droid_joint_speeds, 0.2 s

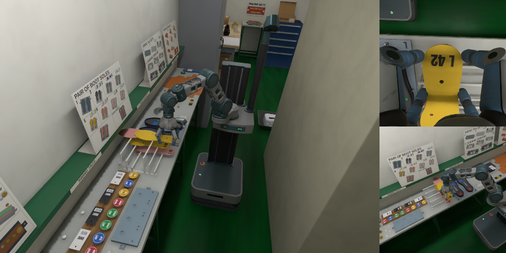R joints 21 19 27 84 1 70 2, 539 -343 981, 0 0 -100, 73 -68 0, 92, tips 0 -56 157, 56 0 158, 0 56 158, -55 0 158. Torso joints 578. Base. Camera 1645 -35 1855, -82 -13 -56, -20 98 5

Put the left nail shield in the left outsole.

[0.01, -0.02, -0.04, -0.08, 0.00, 0.12, 0.00, 0.52, 0.000, 0.000, 0.000, 0.000, 0.000, 0.000, 0.000, 0.000, 0.000, 0.000, 0.000, 0.000, 0.000, 0.000, 0.000, 0.00]
